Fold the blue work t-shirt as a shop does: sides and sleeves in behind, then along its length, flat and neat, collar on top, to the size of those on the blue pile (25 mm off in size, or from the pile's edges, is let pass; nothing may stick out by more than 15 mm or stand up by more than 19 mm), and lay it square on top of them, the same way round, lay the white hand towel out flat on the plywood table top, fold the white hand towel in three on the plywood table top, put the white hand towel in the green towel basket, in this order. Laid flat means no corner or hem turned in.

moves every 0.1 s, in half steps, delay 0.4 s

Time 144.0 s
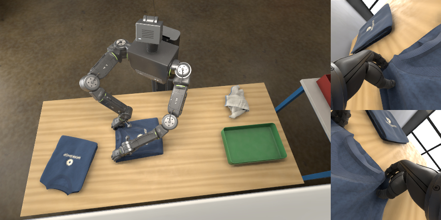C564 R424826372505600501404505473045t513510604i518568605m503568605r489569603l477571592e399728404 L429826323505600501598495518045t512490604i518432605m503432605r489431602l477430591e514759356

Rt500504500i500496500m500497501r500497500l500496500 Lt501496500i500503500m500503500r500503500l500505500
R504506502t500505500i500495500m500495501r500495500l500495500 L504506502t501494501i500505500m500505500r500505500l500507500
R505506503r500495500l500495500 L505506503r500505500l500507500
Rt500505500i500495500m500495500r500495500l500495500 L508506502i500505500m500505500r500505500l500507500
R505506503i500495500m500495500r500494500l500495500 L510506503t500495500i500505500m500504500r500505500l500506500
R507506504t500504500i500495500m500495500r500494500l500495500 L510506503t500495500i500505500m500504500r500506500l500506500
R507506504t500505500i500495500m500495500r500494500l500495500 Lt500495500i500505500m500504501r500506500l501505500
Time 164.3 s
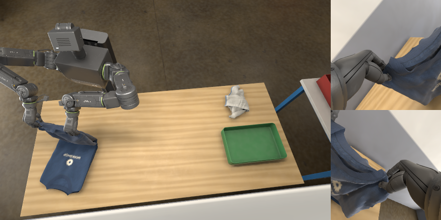C564 R332748348499599486490486401002t516530604i518545606m504543607r489539603l477540592e275689419 L381748336497599487523513596003t509474605i518459605m503458607r488459603l476460591e462693359

R488540459496502500500 L489540456495498502500
R489540460 L488538458
R491540461496500500500 L489540460
R491540461 L491540461497500501500
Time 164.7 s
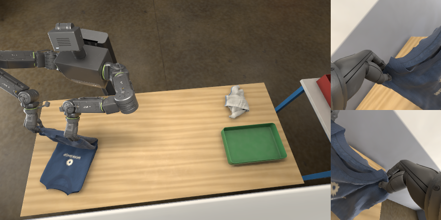C564 R331755341499599485490484402002t516530604i518545606m504543607r489539603l477540592e274694413 L379755329497599485523516596003t509474605i518459605m503458607r488459603l476460591e460698356

R490540463 L491540461497500501500
R490540463497500501500 L490540463497500501500
R489540465 L490540463
R490540463497500501500e501544473 L490540463496500503500e480524487
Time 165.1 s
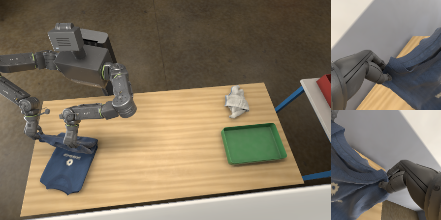C564 R328763333499598483490482402002t516530604i518545606m504543607r489539603l477540592e275699408 L377763320497598483522517596003t508474605i518459605m503458607r488459603l476460591e457703353

R490540463496498500500 L493540462
R490538463 L491540461495498502500
R489538465 L491540461
R491538466497500501500 L490538463
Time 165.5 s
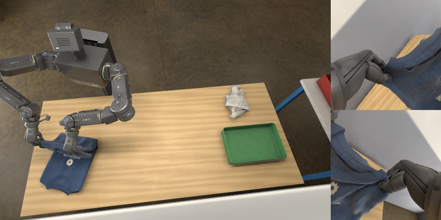C564 R326770326498598482490482402002t516530604i518545606m504543607r489539603l477540592e275704403 L375770314496598482522518596003t508474605i518459605m503458607r488459603l476460591e454707351

R492538464 L492538464
R492538464 L492538464
R492538464 L492538464
R491538466 L491538466
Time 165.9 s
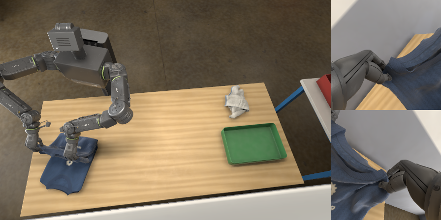C564 R325776320499598480490480402002t516530604i518545606m504543607r489539603l477540592e276710400 L373776308496598480521520596003t508474605i518459605m503458607r488459603l476460591e451712349

R491538466e519522474 L492536464e474526493
R491538466 L492536464e470524493
R492536464 L490536463
R491538466500498500500 L492538464
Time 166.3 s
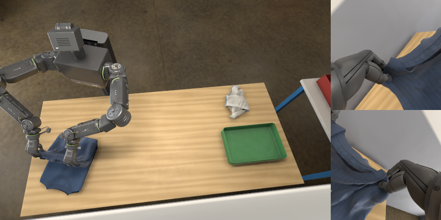C564 R323784313498598480490480403002t516530604i518545606m504543607r489539603l477540592e278715396 L371784300496598480521520596003t508474605i518459605m503458607r488459603l476460591e447717347

R491536466 L492538464
R491538466 L492538464
R493534467 L491534466
R494524477 L494524477
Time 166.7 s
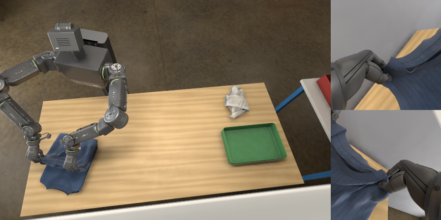C564 R322790307498598480490480403002t516530604i518545606m504543607r489539603l477540592e281719392 L370789294496598480521520596003t508474605i518459605m503458607r488459603l476460591e443721346

hold
hold
R501498503 L501498503
L501498503500498500500
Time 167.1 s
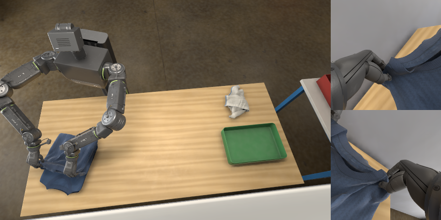C564 R320796301498598480491480402002t516530604i518545606m504543607r489539603l477540592e284723388 L368796288496598480521520596003t508474605i518459605m503458607r488459603l476460591e439726346

hold
hold
hold
hold
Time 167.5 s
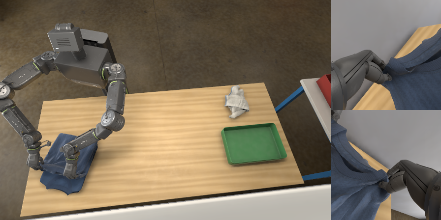C564 R320797300498598480491480402002t516530604i518545606m504543607r489539603l477540592e284724388 L368797287496598480521521596003t508474605i518459605m503458607r488459603l476460591e439727345

hold
L504498502
hold
hold
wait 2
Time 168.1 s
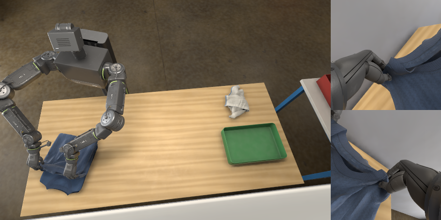C564 R320797300498598480491480402002t516530604i518545606m504543607r489539603l477540592e284724388 L368797287496598480520520596003t508474605i518459605m503458607r488459603l476460591e439727345

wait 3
R499510493 L499510493
R497522485502500501500 L497522485503500499500
R496532478504500500500 L494532477
R494536477 L493536474504500500500
R494536477504502500500e524534481 L493536474504500500500e467526503
R494536477 L495536475504498500500
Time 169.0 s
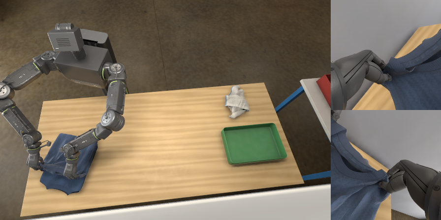C564 R320798300498598480491480402002t516530604i518545606m504543607r489539603l477540592e285725387 L368798286496598480520520596003t508474605i518459605m503458607r488459603l476460591e438728345

R494534477503502499500 L494534477503498499500
R494534477504500500500 L494534477503498499500r502508496
R495532479507500499500 L494530477505500498500e467544507
R497528480509500500500 L497528480508500498500e468544508
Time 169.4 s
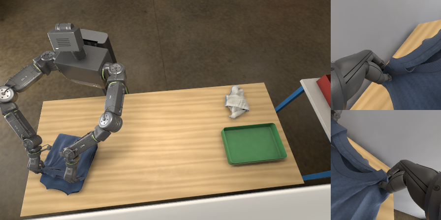C564 R318805295498599483491483402002t516530604i518545606m504543607r489539603l477540592e289730384 L367805281496599483520517596003t508474605i518459605m503458607r488459603l476460591e433732346

R498526483510500498500e534528482 L499526481510500498500
R498524483510500498500e533534486 L498526483510500498500r503506497
R497526485512500499500 L497526485512500499500
R497524485512500499500 L496524486510500498500
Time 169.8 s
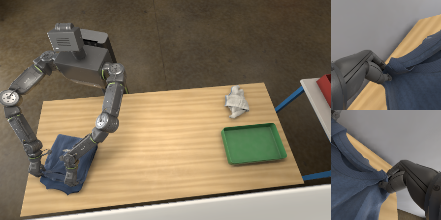C564 R317810291499599486490486401002t516530604i518545606m504543607r489539603l477540592e294733381 L365810278497599486520514597003t508474605i518459605m503459607r488460603l476460591e428738347

R500518491 L498516490
L502510496503500499500
hold
R501500503
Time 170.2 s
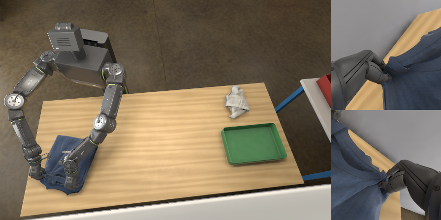C564 R316815288500600493490493401002t516530604i518545606m504543607r489539603l477540592e300738378 L365815274499600493520507598003t509474605i518459605m503459607r489460603l476460591e421744348

L501500503
hold
hold
hold
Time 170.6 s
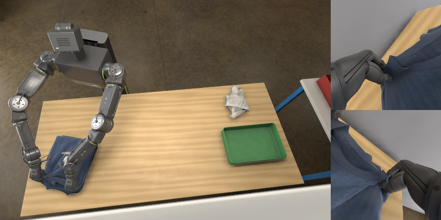C564 R317816287500600495490495401002t516530604i518545606m504543607r489539603l477540592e301740378 L365816273499600495520505598003t509474605i518459605m503459607r489460603l476460591e419745349

hold
hold
hold
hold
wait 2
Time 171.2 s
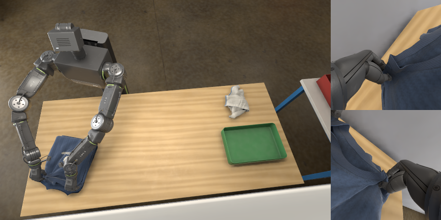C564 R316816287500600495490495401002t516530604i518545606m504543607r489539603l477540592e301740378 L365816273499600495520505598003t509474605i518460605m503459607r489460603l476460591e419746349

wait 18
R502500501t502536479i497474486m500487492 Lt509458477i496521488m502514491r501506497
R500500500t500524489i498486494m500497496r499508501l498506501 L503500499t507470487i498509495m500503496r500497499l498493502
R499500497t497499499i500507500m499514500r499519501l497520502 L501500498t504495498i500488501m500487499r499482501l498479502
R499498497t496482500i501520499m499523499r499526500l499526500 L500500496503500499500t504514500i500474501m501477499r499473500l500473500
R500498496t497477501i502520499r500521499l501520499 Lt504520500i502475499m501475499r501476499l501481499
R501498498502500501500t498478500i501518498m500513499r502512499 L499498497t502522499i501482498m501484498r502488498l501491499
R501498498t499485499i500507499r502506499l502506499 Lt502515499i500494499m500494499r501495499l502494499
R501498498t499491499 L501496498l502496499
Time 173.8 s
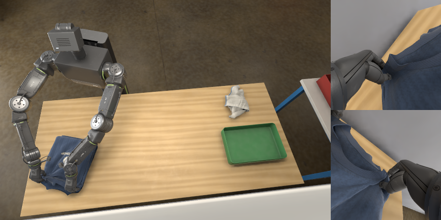C564 R316817286500600495490495401024t514522604i518557606m503560606r488560603l474561593e302741378 L365817272499600496520504598023t512478604i517442606m503442606r488440604l475438593e418746350

R499498497r500501500 L501498498r500499500
Rt500506500i500497500m500499500r500496500l500497500 L501498498t500501499i500501500
R501500498500500500500t501520499i500492499m500496499r500495500l500495500 L500498500t499497500
R501498498t502530496i499487499m500493499 L500498500t499494501
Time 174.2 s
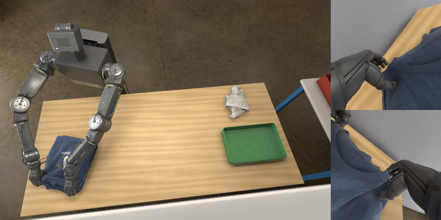C564 R316817285499600496490496401051t512505604i518569605m504568605r490568602l477569592e304742377 L364817271499600496520504598052t514495604i518431605m503431605r489431602l477430592e416747351

R501498498t502526495i499488498m500492499r500496500l500496500 L501496498500500500500t499494501
R499494497t501513497i500492499m500493499r500493500l500494500 L501494498
R501480498497500501500t500502500m500494500r500491500l500492500 L503480499497500501500t500496500
R500462500493500501500t499496503i500499501r500492500l500493500 L501462503493500501500
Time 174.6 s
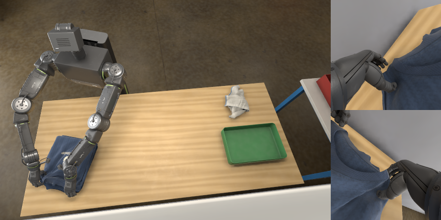C564 R316817284500600496490496401024t513525602i517559604m504563604r490564602l477565592e305743377 L364817270499600496520504598049t513493604i518432605m503432605r489431602l477430592e413749352

R501446503488500501500t499494503i500501501r500495500l500495500 L504446505490500502500
R503440506488500501500m500498501r500496500l500496500e472452506 L505440507489500503500t499500500
R505440516494502499500t500497501i500500501r500497500l500496500e473446508 L508440520t500501500
R506444528500502500500r500497500 L508444532499502502500e555460482
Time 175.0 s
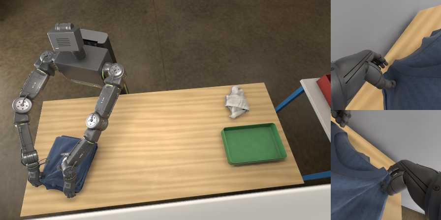C564 R315813283499600494490494401014t513529602i517554604m504556604r490554602l476557592e305742377 L363813269499600494520506598045t513489604i518432605m503432605r489431602l477430592e413748352

R508446536504504500500m500498500r500497500l500497500 L511444540504502500500
R510448541507502499500t500499500i500499500 L511446547507502499500
R514454555510504498500t500493500i500506500m500506500r500511500l500510500 L514452559511502497500
R515460569514504499500t500488500i500512500m500512500r500517500l500514500 L518460573515502497500
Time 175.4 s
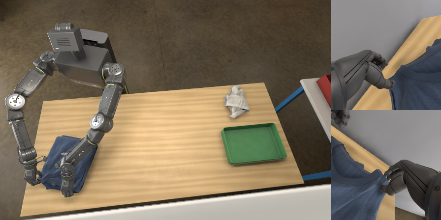C564 R316805284499600490490490401017t513525604i517554605m504555605r490551602l476553592e299732378 L364805271498600490520510597045t513489604i518432605m503432605r489431602l477430592e423739347

R520466581517506498500t500487500i500513500m500513500r500515500l500513500 L521466584518504496500
R520468585520506497500r500510500l501510499 L521470588518504496500
R522468586520506497500l501507499e473458526 L522470591518502496500e545464501
R519470583519506499500e478460525 L520470585518502496500e538464502
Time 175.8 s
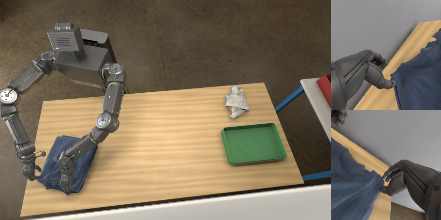C564 R318797292499600495488495401028t513519604i517559605m504560605r490559602l476560592e293724382 L366797280499600495521505598045t513490604i518432605m503432605r489431602l477430592e433732346

R514480559514504499500e487472516 L515480562
hold
L503496511505500498500
R501500503 L501500503
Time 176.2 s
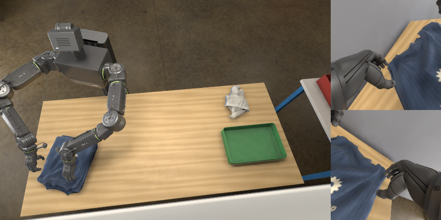C564 R321792306501600505484505401044t513511604i517568605m504568605r490568602l477570591e287716387 L370792294501600504523495597045t513490604i518432605m503432605r489431602l477430592e442726346

hold
hold
hold
hold
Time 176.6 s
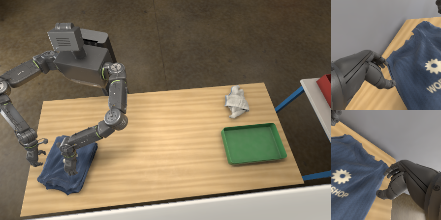C564 R322791310501600509483509402045t513510604i517568605m504568605r490569602l477570591e286715388 L371791298502600508523491597045t513490604i518432605m503432605r489431602l477430592e443724346

R501498503 Lt513493501i501491500m500497501
Lt534477495i502475496m500483501r499491500l499497500
Lt544457482i504458484m500462497r498473497l496490497
Lt531444468i504460479m500450484r497457487l492476489
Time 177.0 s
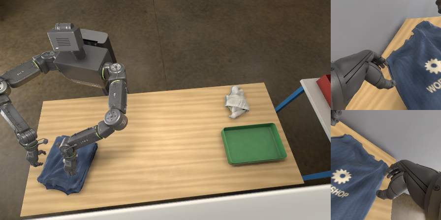C564 R322791310501600509483509402045t513510604i517568605m504568605r490569602l477570591e286715388 L371791299502600509523491597045t513490604i518432605m503432605r489431602l477430592e443724346

Lt498442461i502477485m501459480r497462484l492475485
Lt487462473i501491492m501478484l494479484
Lt491484488i500495495r499492493
Lt495495496m500498497r499495495
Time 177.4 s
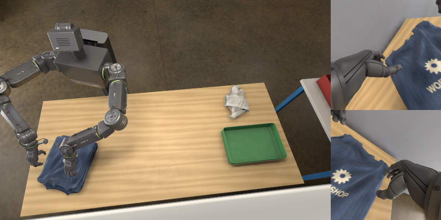C564 R322791310501600509483509402045t513510604i517568605m504568605r490569602l477570591e286715388 L371791298502600509523491597046t560451589i521391592m503394603r487404599l473418588e443724346

Rt500500501i500501500 Lt497498500i500498497r500496495
Rt513503501i501509500m500504501 Lm500499499
Rt534524495i502527495m500517502r499510500l499503500 Lt498499500
Rt544544482i503538487m500538497r498523499l496510497 Li500501500r500499499
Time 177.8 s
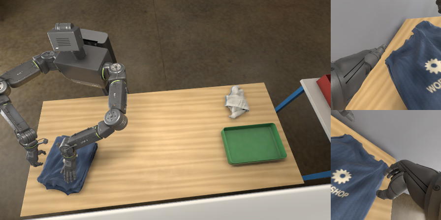C564 R322791310501600509483509402045t513510604i517568605m504568605r490569602l477570591e286715388 L371791298502600509523491597026t549414563i522380582m504372587r485380584l467397572e443724346

Rt531557467i504540478m500550484r497537491l493519492 Lt501500499i500501500
Rt498558461i503524484m500541480r496541481l492525485 Li501497496
Rt487539472i502512490r498525486l493522484 Lt500500499
Rt491518486i501505494m500508493r499511491 Lt499500500
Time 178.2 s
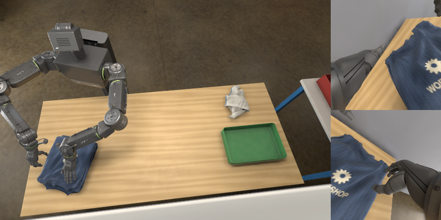C564 R322791310501600509483509402046t554539596i520600598m503596606r488585603l475577590e286715388 L371791299502600509523491597023t547413563i522383586m504371586r485378582l467397572e443724346

Rt496505496m500503497r500503496l498506494
R503500504497500501500t497501500i500502498m500503497r500504496 L500500504
R507512504493502501500r500504496l500501498 L496510507492500502500i500501500
R512524504485502503500l500501498 L492524511485500503500
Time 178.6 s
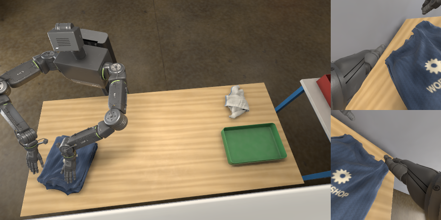C564 R322791310501600509483509402024t549586563i522618584m503628587r486617587l467602574e286715388 L371791298502600509523491597024t547413562i522382584m504371586r485378582l467397572e443724346

R518534505480504503500 L488534514479498505500i500497496
R520538506478504504500l500501498 L485538515479498505500
R520540506478504504500 L484538517478498507500
R520540506478504504500 L484540517478500507500
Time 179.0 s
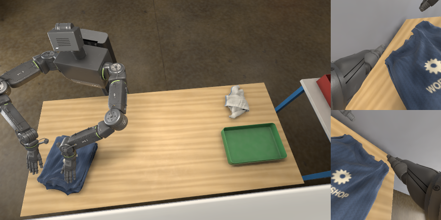C564 R323792310501600505482506402025t546587562i522621581m503629586r485622582l467603572e286716388 L370792299502600505523495597023t546413562i522384587m504371586r485378582l467397572e443725346

R520540506478504504500l500501498 L485540515478500507500
R518540505479504505500e511542488 L486540513479500505500i500501500
R512542502485502503500e513538489 L491542509485498503500e479532500
R506546497 L495546502i500497497
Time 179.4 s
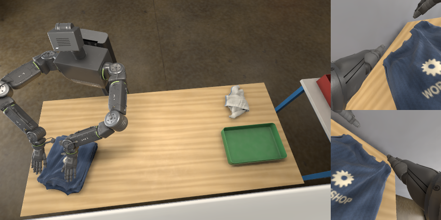C564 R326800310498600491480491402025t546587563i522620582m503629586r486622582l467602573e286721387 L367800301498600491522509597024t546413562i522382584m504371586r485378582l467397572e442730346

R501548494 L499550497
R499550493 L500550491
R497550489 L499552488i500500499
R494552486 L498550483i500500499
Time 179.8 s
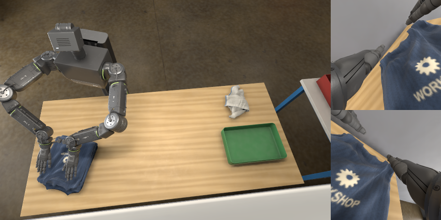C564 R328806310496599483479483404025t546587563i522620582m503629586r486622582l467602574e287728385 L365806302496599483522517596023t546413562i522383586m504371586r485378582l467397572e440735346

R494548481e526534485 L498548478
R494546477 L497544476i500501500
R493538474 L497538476i501497496
R493530474 L498530474
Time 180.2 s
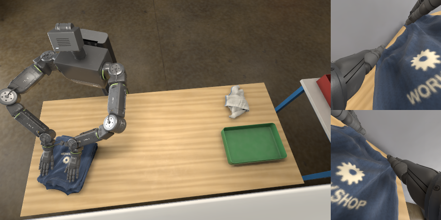C564 R327815308496599483479483404025t546587563i522620582m503629586r486622582l467602574e290734384 L365815300496599483521517596024t546413562i522382585m504371586r485378582l467397572e437741346

R494518477 L497520476
R495510479 L495510479e478506502
R496504486m500501498 L499504486i500501500
hold
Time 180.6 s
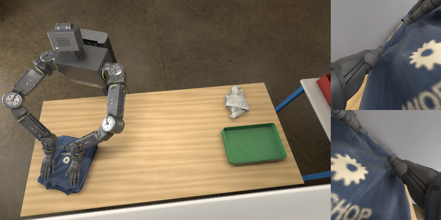C564 R326823303496599483479483404025t546587563i522620582m503630585r486622582l467602573e294739382 L364823295496599483521517596024t546413562i522382585m504371586r485378582l467397572e434746347

Li500497496
L500498500
R502500501
Rm501501496 Li500497496
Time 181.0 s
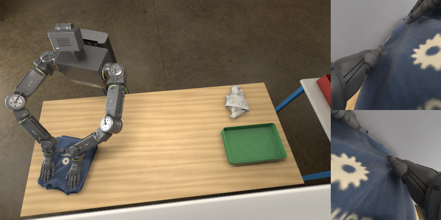C564 R325824301496598483479483404025t546587563i522620582m503629586r486622582l467602573e295741381 L364824292496598483521517596023t546413562i522384587m504371586r485378582l467397572e431747348

L501500503
Rm500501496l499502498 Li500501500
Rm500499501l500501499 Li500498497
Rm500501501l500501498
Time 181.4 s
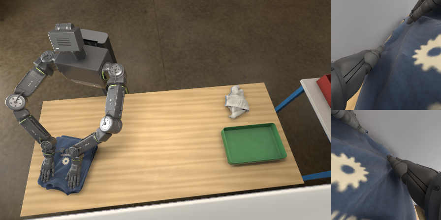C564 R325824300496598483479482404025t546587563i522620582m504629585r486622582l467602573e296741381 L363824292496598483521517596024t546413562i522382584m504371586r485378582l467397572e431747348

Rl500501499
Rm500499502
hold
hold
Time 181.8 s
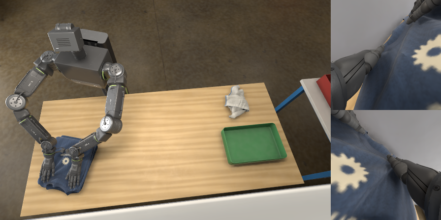C564 R325824300496598483479482404026t546587563i522620581m504631583r486622582l467603572e296741381 L363824292496598483521517596024t546413562i522382585m504371586r485378582l467397572e431747348

Ri500500499
Li500501500
Li501498497
R500494500 L500494500
R499488497i500500501 L500488496
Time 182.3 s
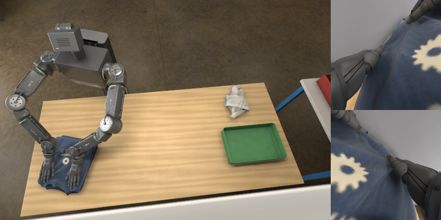C564 R325824300496598483479482404025t546587563i522620581m504629585r486622582l467604570e296741381 L363824292496598483521517596024t546413562i522382584m504371586r485378582l467397572e431747348

R498472495 L499472493i500497496
R498450495 L499450493
R499430506503500499500 L503430506503500499500
R499414527510500498500 L511414526510500498500e532440490
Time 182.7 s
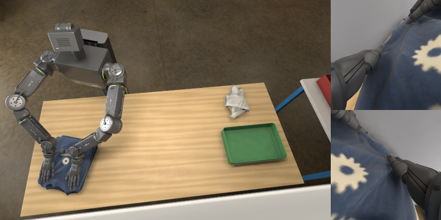C564 R325823300496598483479483404025t546587563i522621581m504629585r486622582l467604570e296740381 L363823292496598483521517596024t546413562i522382585m504371586r485378582l467397572e431747348

R500408547515502497500 L520408544515500497500e537428490
R501404557518500496500 L521404554518500496500
R501406562521500495500 L524406558521500495500i500501500
R501406562521500495500 L524406558521500495500i500498497
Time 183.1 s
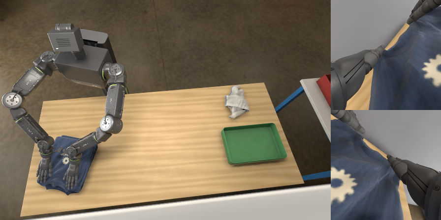C564 R325814301497599485479484404025t546587563i522620582m504629585r486622582l467604570e292734382 L364814292497599485521516596024t546413562i522382585m504371586r485378582l467397572e435740346

R501422553518500496500 L520422547518502496500
R502450535 L513450532
L506478514
hold
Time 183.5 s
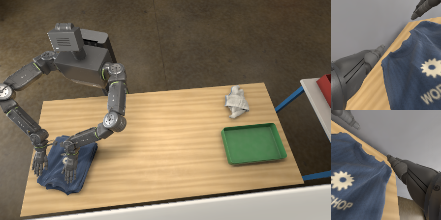C564 R325796311499600496478496403025t546587563i522620582m504629585r486622582l467604570e286721387 L368796302499600496521504598023t546413562i522383586m504371586r485378582l467397572e442728346

L502498501501500498500
hold
hold
R506498528 L505500530e502490501
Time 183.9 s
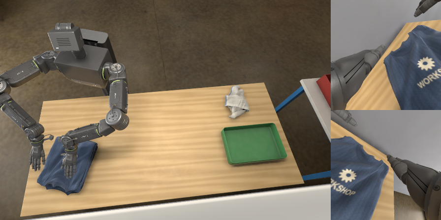C564 R325792315500600500478500402025t546587563i522620582m504629585r486622582l467604570e284716390 L369792305500600500522500598024t546413562i522382585m504371586r485378582l467397572e445725346

R509500555e484490517 L509502555
R514502575 L514502575
R517502584 L517500584
R516502585 L516500585
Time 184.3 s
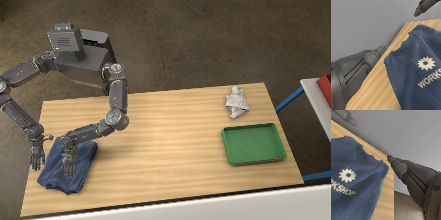C564 R325792315500600500478500402025t546587563i522620582m504629585r486622582l467604570e284716390 L369792305500600500522500598024t546413562i522382585m504371586r485378582l467397572e445724346

R517502584 L517502584i500501500e514496503
R515502583e479498523 L515502583i501498497e503480504
R517504584e483498520 L515502583e496472503
R516502585e483500518 L515502583e489460503
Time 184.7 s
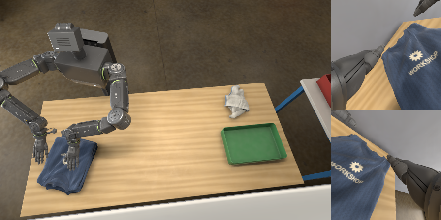C564 R327792328500600499478499402025t546587563i522620582m504629585r486622582l467604570e279715394 L372792318500600499522501598024t546413562i522382585m504371586r485378582l467397572e449723347

R516502581e484504517 L516504581e478456504
R510500558 L512502558e480464503
Le490478502
hold
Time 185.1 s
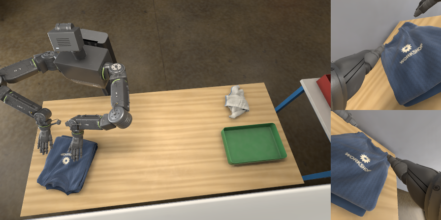C564 R330793342500600499478499402025t546587563i522620582m504629585r486622582l467604570e276715399 L374793332500600499522501598024t546413562i522382585m504371586r485378582l467397572e449719347

hold
hold
hold
R504522502490500502500 L498522504490500502500
